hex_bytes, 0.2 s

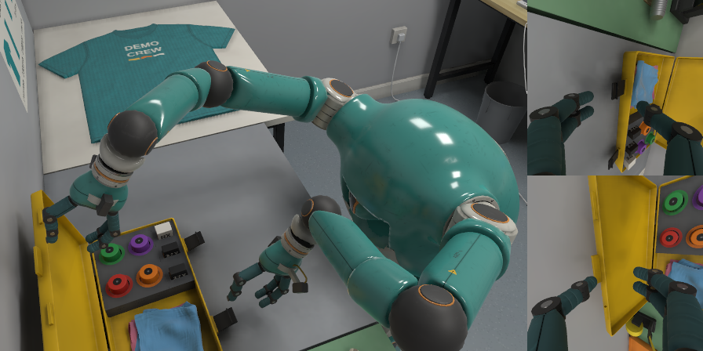R -327 638 502, -55 81 -21, 75 59 31, 50, tips 0 -34 145, 12 33 147, -12 33 147. L -30 827 504, -57 79 -23, -72 -62 -31, 60, tips 0 39 145, 12 -38 147, -12 -38 147. Base. Camera 1689, 0 70 72, 100 0 0

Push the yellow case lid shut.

80D75D8508528077FC99A800800800800800800800800800800800800800800800864800800800800800800800800800800800800
